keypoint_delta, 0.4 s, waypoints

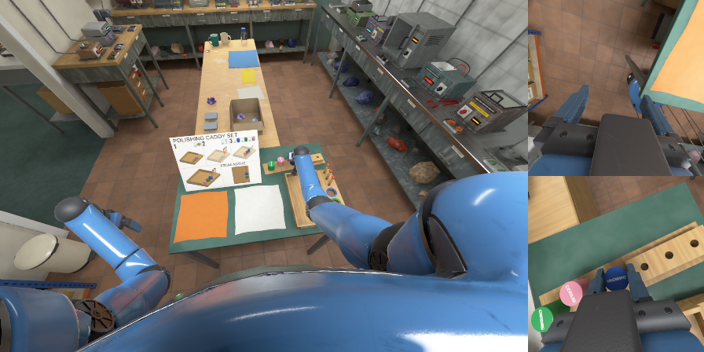R 178 819 655, 2 84 55, 100 0 -5, 40. L -561 713 199, 0 100 0, 98 0 21, 94. Base. Head -12 57. Camera 869, 0 84 54, 100 0 0

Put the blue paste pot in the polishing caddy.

R501475498511501500491500501 L500500500 B500500500
